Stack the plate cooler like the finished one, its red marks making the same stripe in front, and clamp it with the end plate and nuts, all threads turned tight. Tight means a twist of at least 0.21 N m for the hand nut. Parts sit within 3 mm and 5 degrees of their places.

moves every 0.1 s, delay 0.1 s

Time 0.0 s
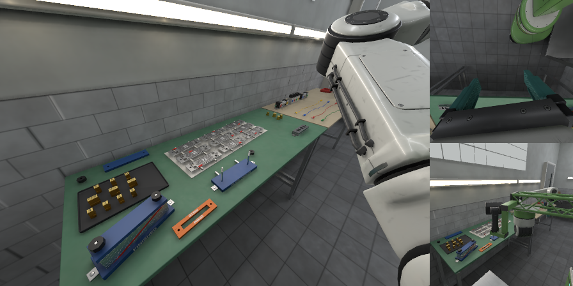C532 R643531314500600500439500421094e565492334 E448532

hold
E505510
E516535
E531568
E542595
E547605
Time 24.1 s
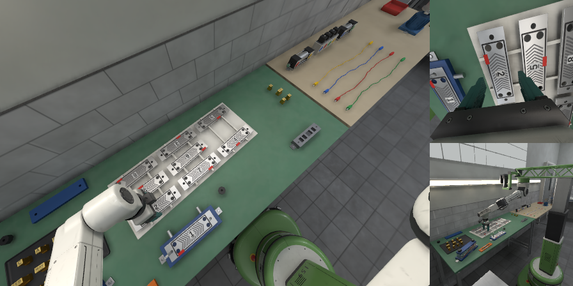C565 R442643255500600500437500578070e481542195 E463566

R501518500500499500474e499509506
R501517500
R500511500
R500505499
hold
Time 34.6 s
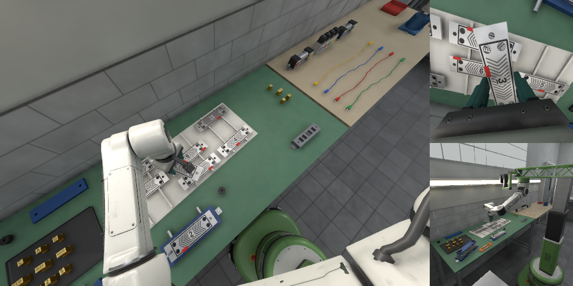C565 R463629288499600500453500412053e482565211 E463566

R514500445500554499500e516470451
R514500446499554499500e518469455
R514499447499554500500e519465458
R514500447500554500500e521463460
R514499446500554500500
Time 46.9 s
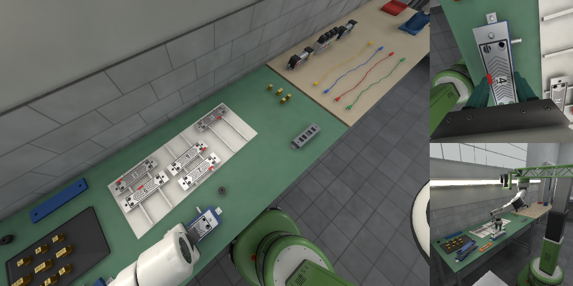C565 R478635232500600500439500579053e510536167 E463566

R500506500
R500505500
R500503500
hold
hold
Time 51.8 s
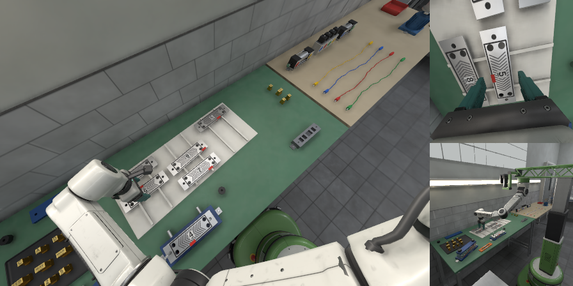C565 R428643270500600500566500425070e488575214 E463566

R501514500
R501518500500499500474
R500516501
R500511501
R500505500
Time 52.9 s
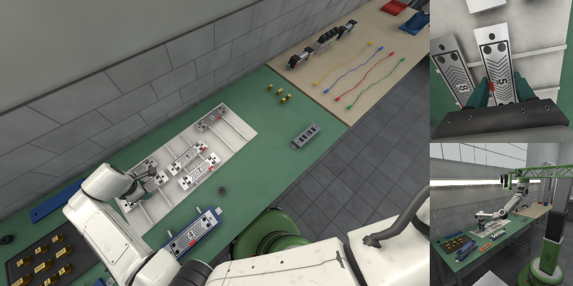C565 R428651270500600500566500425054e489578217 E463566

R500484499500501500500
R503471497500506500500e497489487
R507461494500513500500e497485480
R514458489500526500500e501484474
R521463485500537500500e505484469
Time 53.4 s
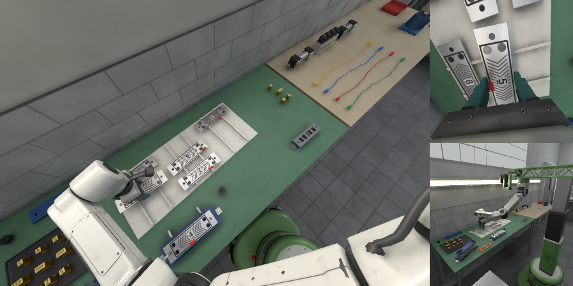C565 R429640269499600500559500419053e489574211 E463566

R526475481500546499500e509485467
R529487478500552499500e513486467
R529495477500554499500e516487467
R530499477500555500500e516486468
R530500477500554500500e516484469
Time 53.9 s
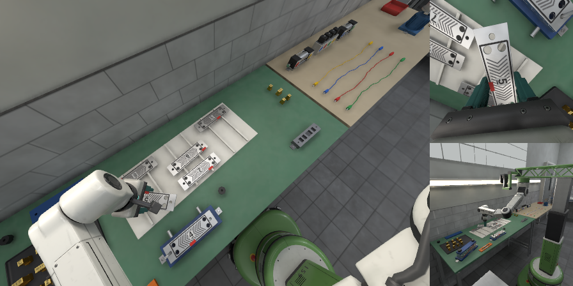C565 R442629259499600500481500402053e494567194 E463566

R530500477499554500500e516481471
R529499477499554499500e515479473
R529500478500554499500e516479474
R529500477500554500500e517477474
R530499477500554500500e517475475
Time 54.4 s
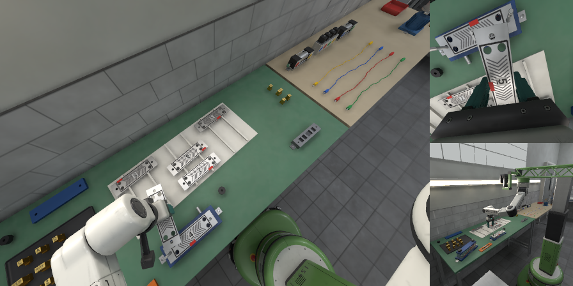C565 R457629247500600500408500462053e503557179 E463566

R529499477500554500500e516473478
R529499478500554499500
R527499479500550499500
R524500482500544500500
R517500487500532500500
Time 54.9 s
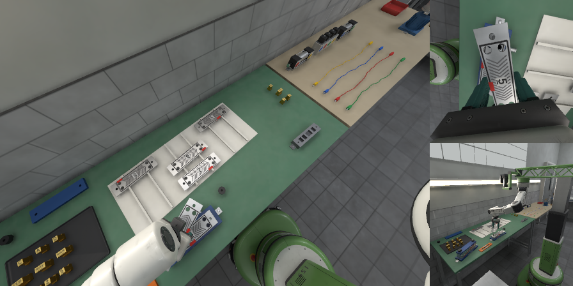C565 R473629236500600500416500554053e511543168 E463566

R511499492500521500500
R505499496500510500500
hold
hold
hold
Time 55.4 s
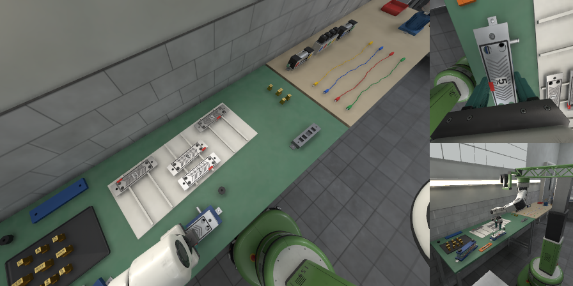C565 R478629231500600500439500579053e514538165 E463566

R500501500
R499503500500499500500
R499505500
R500505500500499500500
R501505500
R500505500
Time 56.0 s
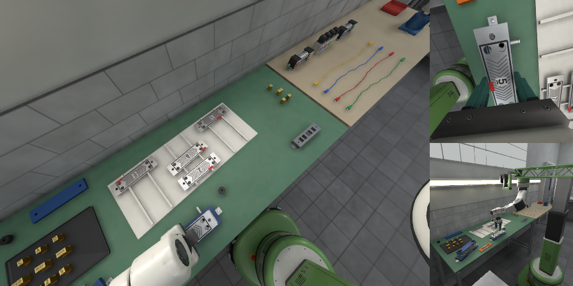C565 R478631231500600500438500579053e514539165 E463566

R500505500
R500505500
R500506500
R500506500
R500505500
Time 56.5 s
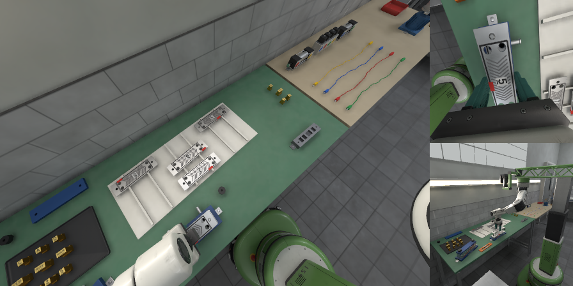C565 R478634231500600500438500578053e514541165 E463566

R500505500
R500505500
R500505500
R500503500
hold
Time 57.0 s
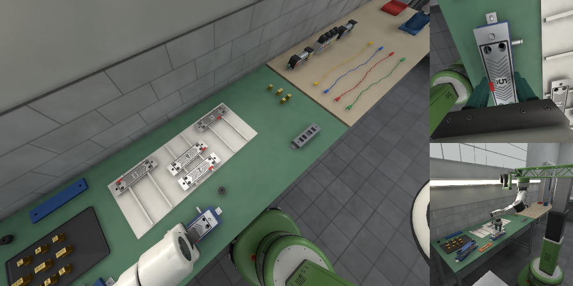C565 R478637232500600500438500578053e514543166 E463566

hold
R500503500
R500507500
R501513500
R501517500
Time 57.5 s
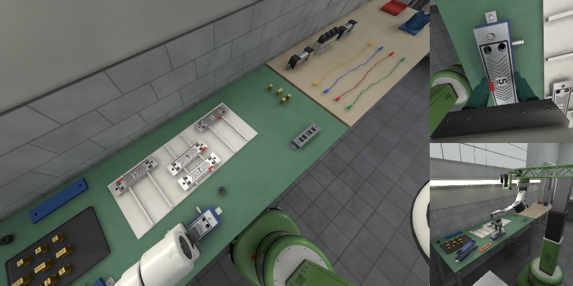C565 R478640231500600500438500578053e514544166 E463566

R500516500
R500511500500501500513
hold
R500501500
hold
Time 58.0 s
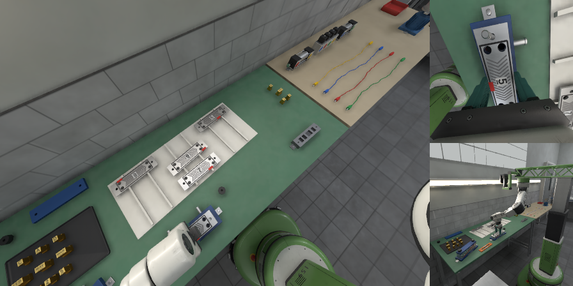C565 R478646232500600500439500579053e514548168 E463566

hold
hold
hold
hold
R500493500500500500504
R501485501
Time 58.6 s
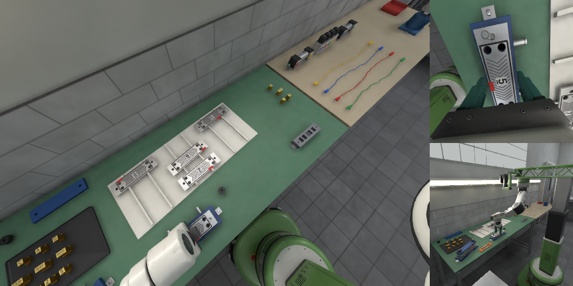C565 R478646232500600500439500579066e514548168 E463566

R501474505
R502466513
R504467526500499500500
R506475539
R507487551
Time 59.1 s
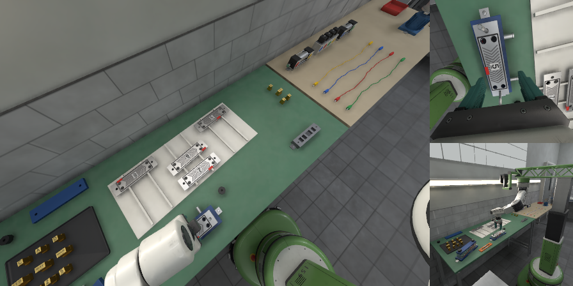C565 R479631239500600500438500578070e510542168 E463566

R508495558500499500500
R509499561
R508500561500499500500
R508500561
R509500562500499500500
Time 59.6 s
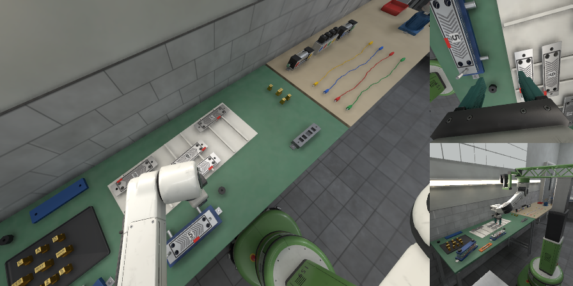C565 R483629270500600500437500578070e491552186 E463566

R509500561
R509500561500499500500
R508500561
R509500561
R509500561501499500500
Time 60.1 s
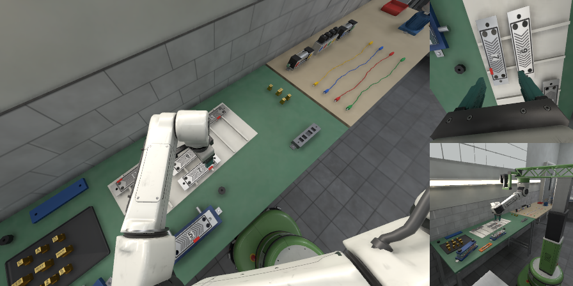C565 R487629302500600500436501577070e477562217 E463566

R509500561
R508501561500499501500
R508503561500499501500
R508510561
R508518560501499500500
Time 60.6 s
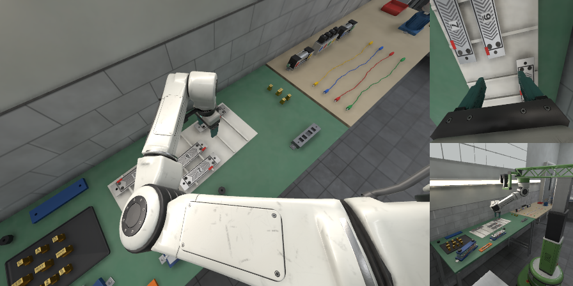C565 R492631334500600499434501575070e475566251 E463566

R507524555
R506526547
R503521533
R501514520
R499506509
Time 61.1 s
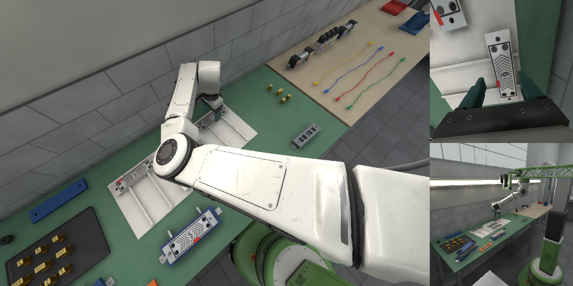C565 R496642358501600499434501575070e482569277 E463566

R499501503
hold
hold
R499503500
R499508500
R500514500
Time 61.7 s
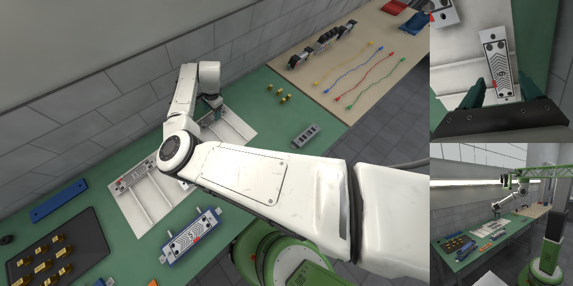C565 R495643360500600500434500575070e484569279 E463566

R500518500500500500474e504504502
R500516500
R500510499
R500505499
hold
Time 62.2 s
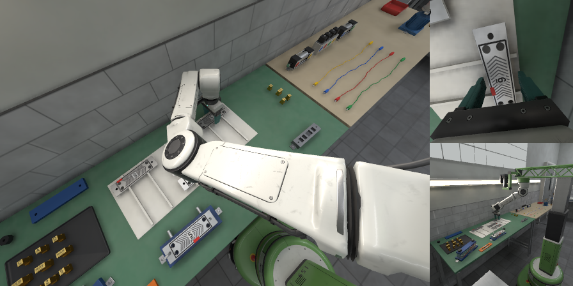C565 R495651360500600500434500575067e486571280 E463566

hold
hold
hold
hold
R500493500
R500485498
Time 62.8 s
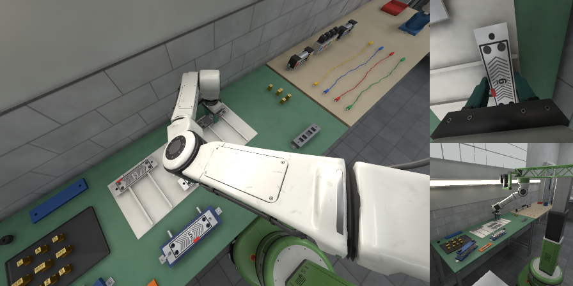C565 R495651359500600500434500575053e486572280 E463566

R498473491
R496463482
R492459469
R490463457500501500500e479488456
R488474447e482491448
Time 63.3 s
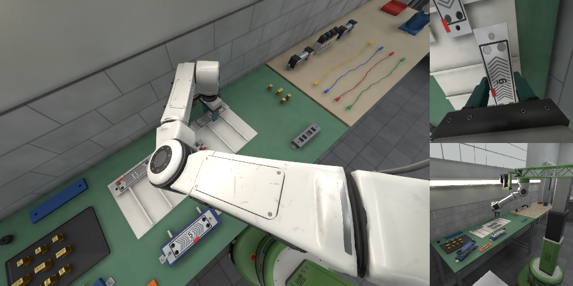C565 R493637352500600500434500575053e479568271 E463566

R487485442e488495443
R488494440499501500500e494498440
R489498439e499498440
R489500439e503497439
R490500440499501499500e507495439
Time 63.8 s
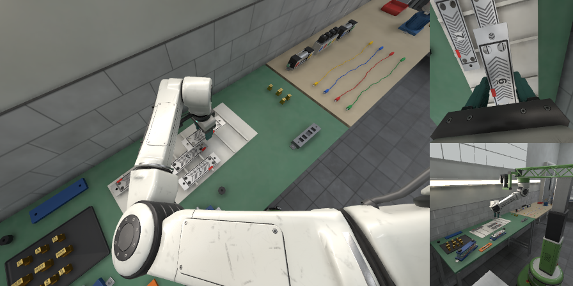C565 R487629323499600501435499576053e474565241 E463566

R491500440e510492439
R491500440500501500500
R491500440500501500500
R492499440
R494499440499501499500
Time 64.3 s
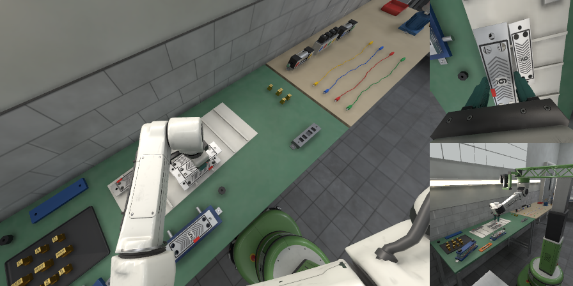C565 R482629291499600501436499577053e480561209 E463566

R494500439
R495500439500501500500
R495500440500501500500
R496499440500501500500
R497499441500501500500
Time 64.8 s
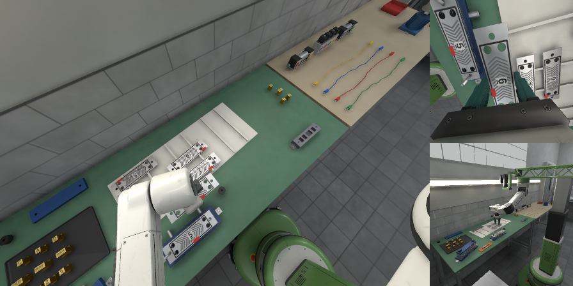C565 R479629260500600500438500578053e497551181 E463566

R498499446
R498500454499501500500
R498500467
R500500480
R500500491
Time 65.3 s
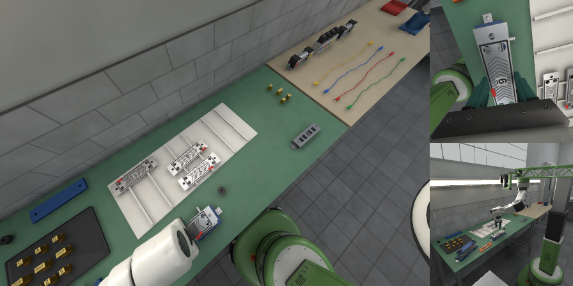C565 R478629234500600500439500579053e514541166 E463566

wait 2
R500499500
hold
R500500500
R500502500500499500500
R500504500
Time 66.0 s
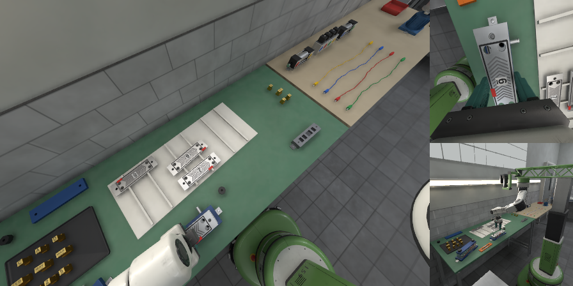C565 R478629232500600500439500579053e515540165 E463566

R500505500
R500506500
R500506501
R500505501
R501505500
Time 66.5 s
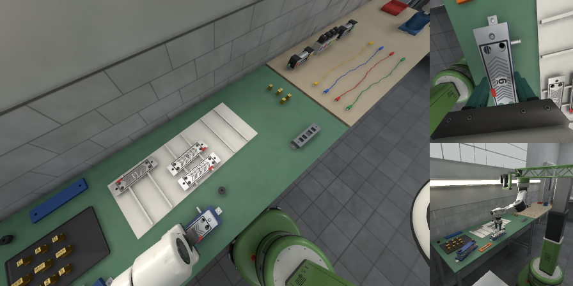C565 R478632232500600500438500579053e515542165 E463566

R501505499
R500506499
R500505500
R500505500
R500505500
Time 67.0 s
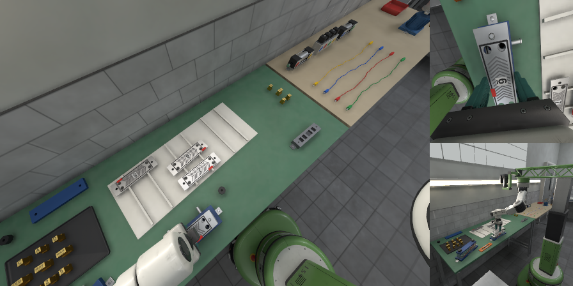C565 R478635231500600500438500579053e515544166 E463566

R500505501
R500503501
hold
hold
R500503500
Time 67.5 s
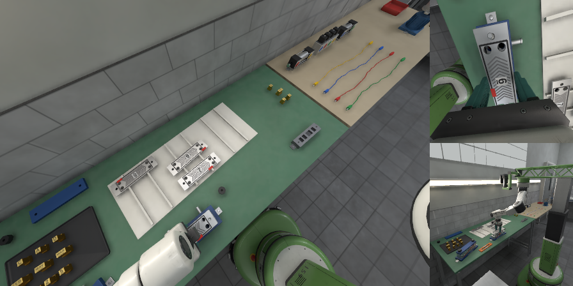C565 R478637232500600500438500579053e515545166 E463566

R500506500
R500511500
R500515500
R500513500
R500509500500501500513
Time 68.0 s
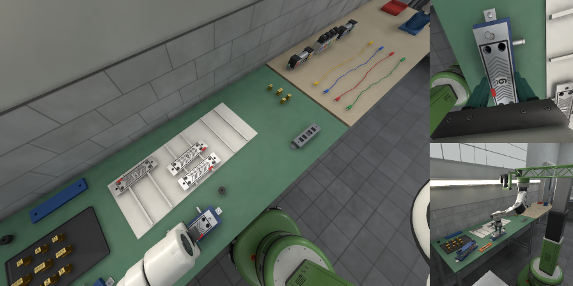C565 R478643232500600500438500579053e515548167 E463566

hold
R501501500
hold
hold
hold
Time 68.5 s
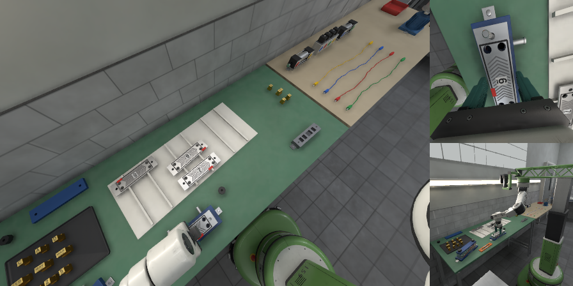C565 R478644232500600500439500579066e515549168 E463566

hold
hold
R500493500500500500504
R500484502
R501472511500499500500
R502466523
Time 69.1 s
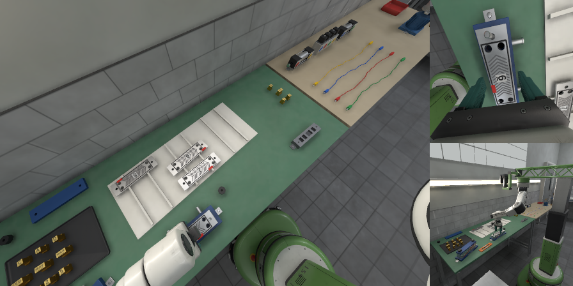C565 R478640232500600500439500579070e515547167 E463566

R503470539500499500500
R504481552500499500500
R505492561
R506500564500498500500
R506509565
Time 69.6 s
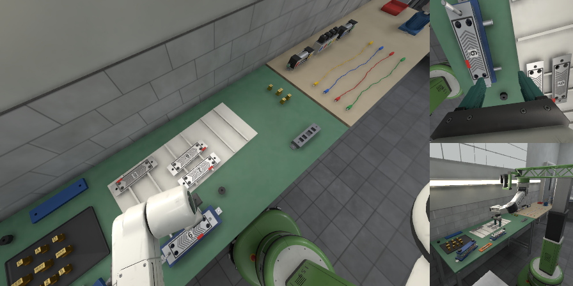C565 R480629257500600500437500578070e501548177 E463566

R506517564500498500500
R505524559
R505527552501499500500
R503522538501499500500
R502514523
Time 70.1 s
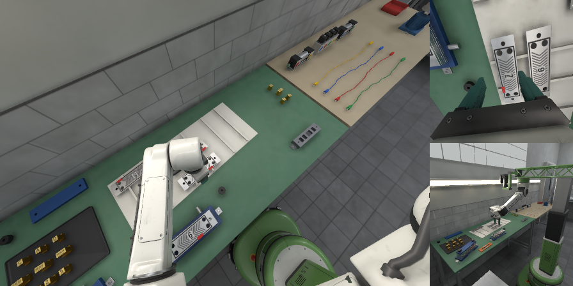C565 R483640287500600500435500576070e485564204 E463566

R501506510
R500502503
R499500500
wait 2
R500503499
R500508499
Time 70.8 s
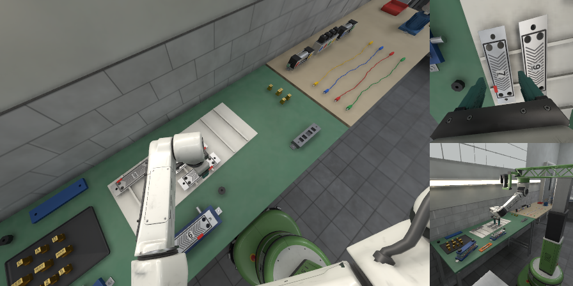C565 R483643291500600500435500576070e484567210 E463566

R500514499
R500518500500500500474
R500516500
R500511500
R500505500
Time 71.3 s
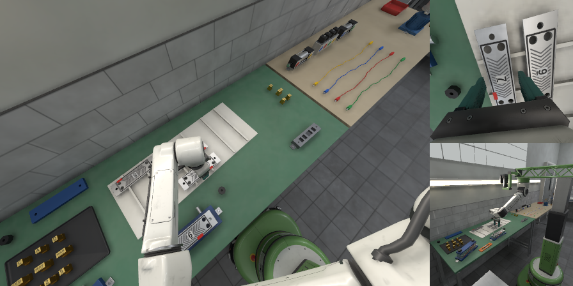C565 R483650291500600500435500576070e486570211 E463566

hold
hold
R500493499
R500483497
R498469489
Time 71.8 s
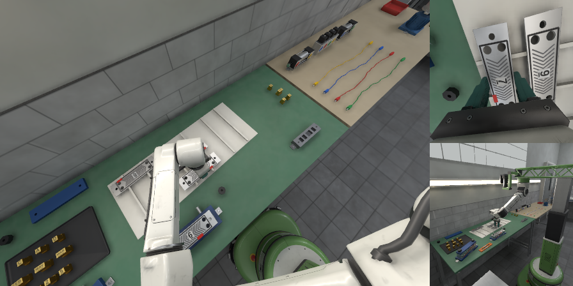C565 R483650291500600500435500576054e486570211 E463566

R496459478500501500500
R494458462
R494464449500501500500e517471450
R494477440500501500500
R494489436499502500500
